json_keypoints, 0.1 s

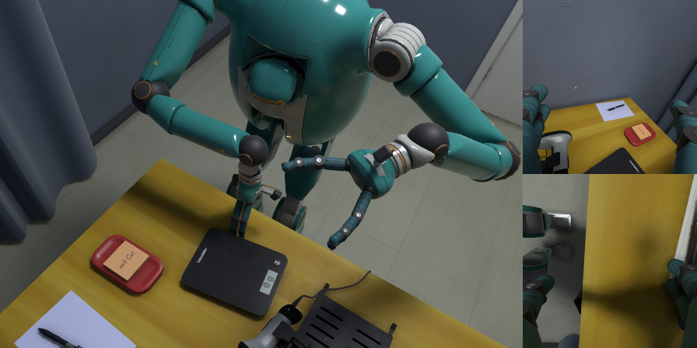R 329 69 9, 7 4 -100, 98 18 7, 122, tips 0 -70 145, 12 69 146, -12 70 146. L 471 265 396, 84 -51 -18, -49 -86 17, 126, tips 0 75 145, 12 -74 147, -12 -74 147. Camera 875 361 963, -56 -27 -78, -51 85 7
{"right": {"points": [320.6, 64.1, 129.1, 258.7, 56.5, 4.3, 398.4, 81.6, 14.7], "thumb": [0.0, -69.9, 145.1], "index": [11.5, 69.1, 146.3], "middle": [-11.5, 69.8, 146.1]}, "left": {"points": [369.7, 326.0, 417.0, 435.0, 201.9, 407.8, 506.1, 327.2, 383.3], "thumb": [0.0, 75.2, 145.4], "index": [11.5, -74.1, 146.5], "middle": [-11.5, -74.1, 146.5]}}

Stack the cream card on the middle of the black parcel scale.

{"right": {"points": [319.7, 63.2, 126.1, 262.5, 58.6, 3.0, 387.3, 81.3, 9.7], "thumb": [0.0, -69.8, 145.6], "index": [11.5, 63.7, 147.9], "middle": [-11.5, 66.6, 147.6]}, "left": {"points": [370.2, 326.2, 416.9, 435.5, 202.1, 407.7, 506.5, 327.4, 383.1]}}
